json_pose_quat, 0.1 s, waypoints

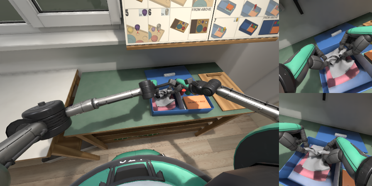R 447 -249 85, 4 49 -87, 100 -7 1, 0, tips 17 41 123, 21 55 125, 7 45 63, -10 43 56, -22 42 51. L 446 -171 88, -2 -39 -92, -100 7 -1, 0, tips 15 -37 126, 17 -50 125, 7 -45 63, -10 -43 56, -22 -42 51. Base. Head -8 49. Camera 112 -11 568, 58 -9 -81, -14 -99 1
{"right": {"position": [0.447, -0.249, 0.085], "rotation": [0.170, -0.706, -0.661, -0.188], "gripper": 0.000, "thumb": [0.017, 0.041, 0.123], "index": [0.021, 0.055, 0.125], "middle": [0.007, 0.045, 0.063], "ring": [-0.010, 0.043, 0.056], "little": [-0.022, 0.042, 0.051]}, "left": {"position": [0.446, -0.171, 0.088], "rotation": [0.140, 0.669, -0.717, 0.138], "gripper": 0.000, "thumb": [0.015, -0.037, 0.126], "index": [0.017, -0.050, 0.125], "middle": [0.007, -0.045, 0.063], "ring": [-0.010, -0.043, 0.056], "little": [-0.022, -0.042, 0.051]}, "base": [0.000, 0.000, 0.000], "head": [-0.140, 0.856]}

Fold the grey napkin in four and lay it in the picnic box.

{"right": {"position": [0.425, -0.250, 0.065], "rotation": [0.171, -0.708, -0.660, -0.182], "thumb": [0.017, 0.056, 0.117], "index": [0.019, 0.038, 0.117], "little": [-0.021, 0.041, 0.052]}, "left": {"position": [0.423, -0.173, 0.066], "rotation": [0.150, 0.670, -0.714, 0.137], "thumb": [0.017, -0.061, 0.116], "index": [0.021, -0.029, 0.116], "middle": [0.007, -0.044, 0.064], "little": [-0.021, -0.041, 0.052]}, "head": [-0.142, 0.853]}
